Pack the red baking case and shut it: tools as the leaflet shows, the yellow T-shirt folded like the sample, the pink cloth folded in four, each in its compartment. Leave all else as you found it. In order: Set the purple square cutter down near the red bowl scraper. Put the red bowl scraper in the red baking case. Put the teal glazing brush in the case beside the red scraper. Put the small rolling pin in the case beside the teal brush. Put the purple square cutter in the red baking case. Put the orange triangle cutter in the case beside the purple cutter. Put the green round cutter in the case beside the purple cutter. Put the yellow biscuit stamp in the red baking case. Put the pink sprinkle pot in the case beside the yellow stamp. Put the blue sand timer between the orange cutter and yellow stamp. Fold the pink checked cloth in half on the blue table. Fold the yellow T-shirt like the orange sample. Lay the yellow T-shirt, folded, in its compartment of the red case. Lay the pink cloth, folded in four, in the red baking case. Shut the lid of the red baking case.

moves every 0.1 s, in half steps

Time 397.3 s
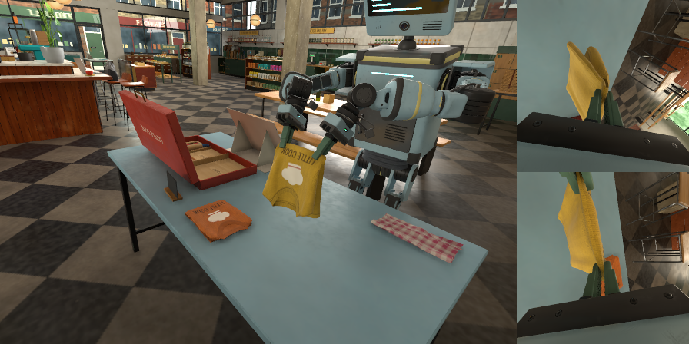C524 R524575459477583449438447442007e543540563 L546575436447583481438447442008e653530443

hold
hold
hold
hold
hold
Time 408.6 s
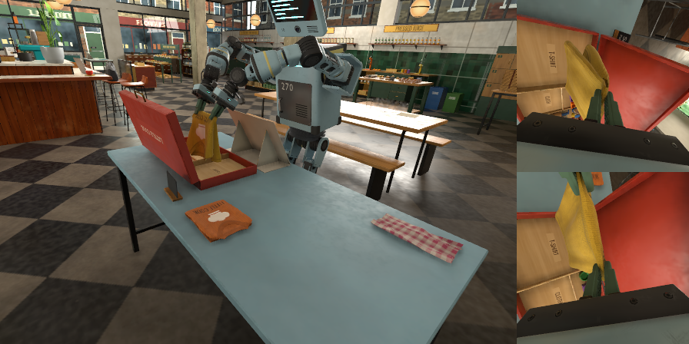C524 R430575568475583450435447445007e462500664 L452575544446583484435447445008e553501555

hold
hold
hold
hold
R497502499 L500502500
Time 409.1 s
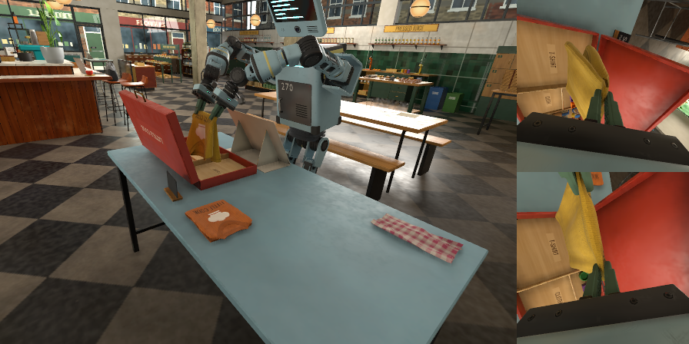C524 R430575568474583450435447445007e462500664 L452574544446583484435447445008e553501555

R495508498499498498500 L496510497
R491516496 L492520493e494528496
R486524489e491538496 L486528489e491542496
R484528486e490548494 L483530484e488544499
R485536488e492552493 L486536485
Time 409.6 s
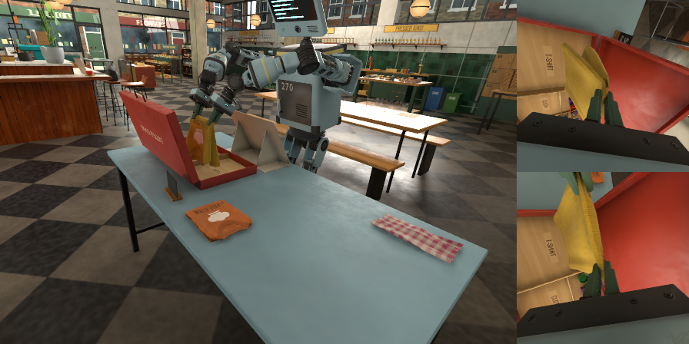C524 R427581566476583450435448445007e460508663 L448581541446583484435448445008e551508554

R485532488498502501500e496548491 L485532488
R488534490e498546492 L487534491
R490536489 L489536492
R491538491 L491540491
R492540493 L492540493
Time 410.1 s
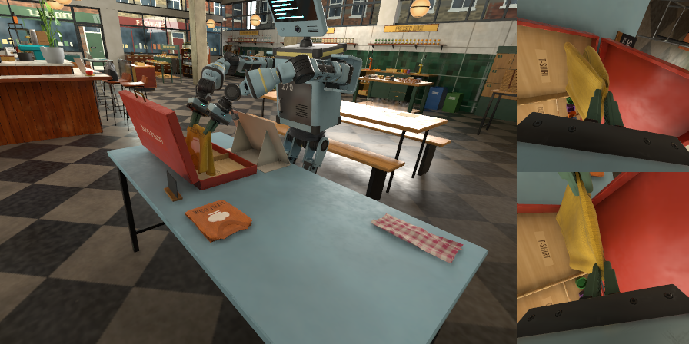C524 R424591563475583450435447446007e460520660 L445591538446583484435447445008e547518556

R494536496 L496536496
R500530500 L500530500500502500500
R513520509501500497500 L513522509501500497500
R523518520503500496500 L525516519503500496500e514496484
R529512526504500496500 L530512525503500496500e519490479
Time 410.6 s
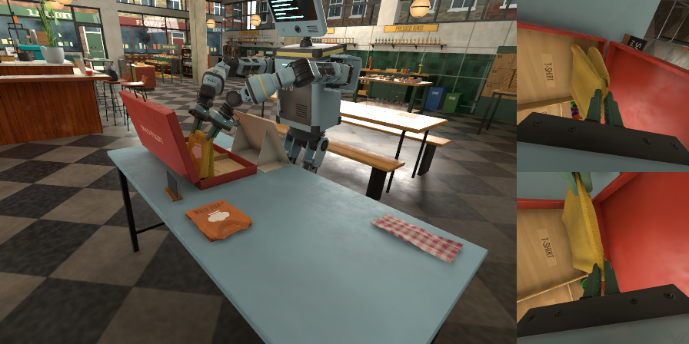C524 R427598565477584451434449445007e460523660 L448598541448584486434449445008e547522555

R532516529505500493500e485490523 L532514529504500494500
R531516527504500494500e486496521 L529514526505500493500
R527516522504500496500e490498516 L527518522505500493500e512500487
R526520521506500495500e494500510 L526520521505500493500e514510484
R526526521507500492500e495502507 L526524521505500493500
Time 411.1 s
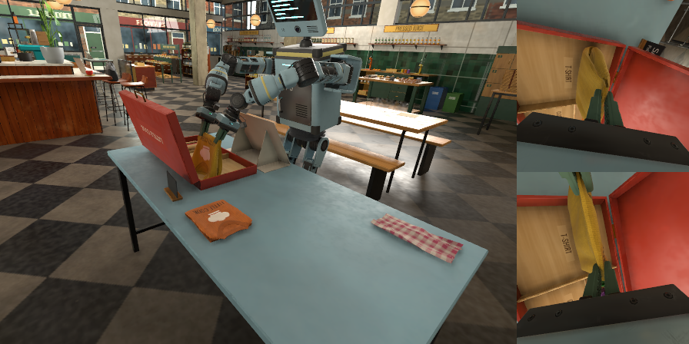C524 R435603572481587455431456443007e457522665 L456603547453588490431456442008e551521551

R523522520505500493500 L523520520506502495500
R522522521505500493500 L523524520507502492500
R524528521507500492500 L523528520507500492500
R522526518507500492500 L521526519507500492500
R516522514505500493500 L516520514505500493500
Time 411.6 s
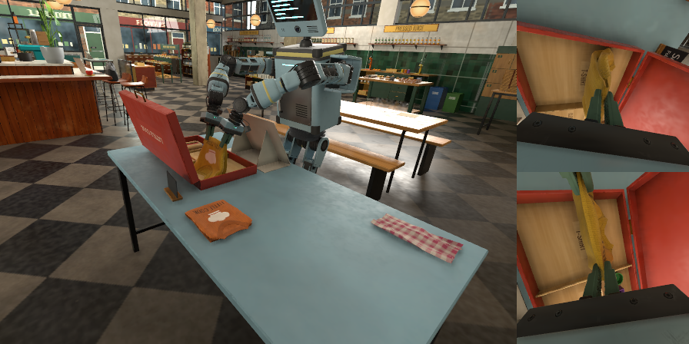C524 R441609577488591460428464440007e456523666 L462609552459591495428465440008e553523550

R512516510504500494500 L512516510504500496500
R504508504 L507508505
hold
L500500500
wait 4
R500498500
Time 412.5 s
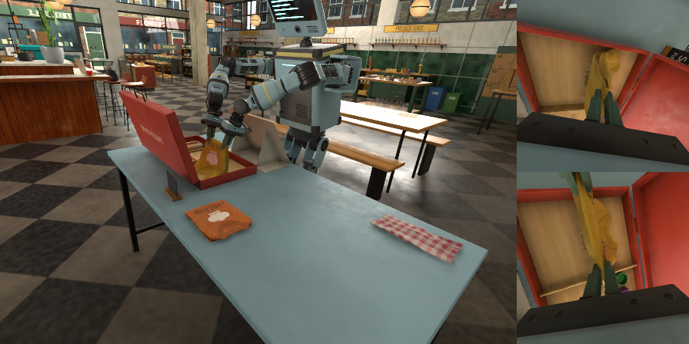C524 R442611578489591461428466440007e455525667 L463611554460592496428466440008e553524550

hold
hold
hold
R504506504504500498500 L504506503501500497500
R512514510505500497500 L511512508502500495500
R518522513506500495500 L516520514504500494500
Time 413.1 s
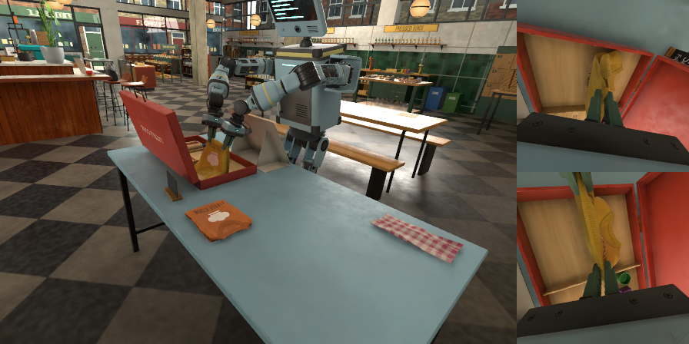C524 R444613579491593463427469439007e455525667 L465613555462593497427469439008e553525550

R521526516505500493500 L520524517505500493500
R522526518505502493500e502506499 L521526516507500492500
R521526519507500492500e503506496 L522526518507500492500
R522526518507500492500e502512499 L524526517507500492500
R523532520507500492500e498518501 L524530517507500492500
